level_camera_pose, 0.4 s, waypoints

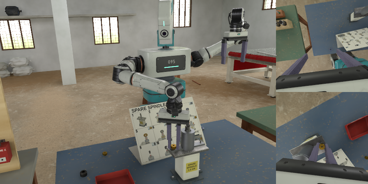R 140 514 859, 0 100 0, -96 0 27, 24. L 547 212 1262, 0 100 0, -94 0 -33, 128. Base. Camera 689, -1 29 96, 100 4 0
R535629465500600500404500527024 L637553566500600500406500467128 B500500500

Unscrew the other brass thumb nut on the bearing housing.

R535629465500600500423500436000 L637553565
